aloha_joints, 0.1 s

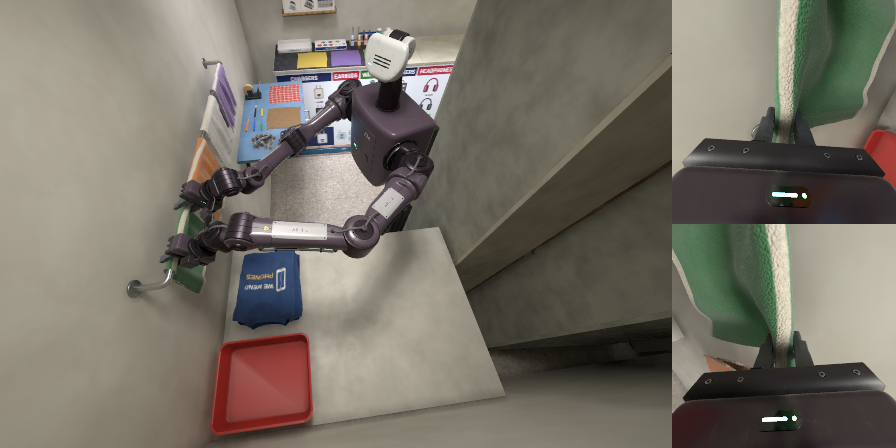R joints 71 -9 -51 51 27 -75 -56, 788 6 573, 84 -26 -47, 45 -13 88, 23. L joints 93 32 -80 58 -39 -10 1, 837 183 575, 84 -26 -47, -45 14 -88, 24. Torso joints 940. Base. Camera 506 625 1212, -20 -48 -85, -92 40 -2
[1.627, 0.563, -1.401, 1.009, -0.679, -0.171, 0.012, 0.22, 1.245, -0.161, -0.898, 0.898, 0.480, -1.312, -0.980, 0.21, 0.940, 0.000, 0.000, 0.000]

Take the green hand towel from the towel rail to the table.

[1.627, 0.562, -1.401, 1.010, -0.680, -0.172, 0.013, 0.18, 1.243, -0.159, -0.897, 0.901, 0.481, -1.309, -0.980, 0.19, 0.940, 0.000, 0.000, 0.000]
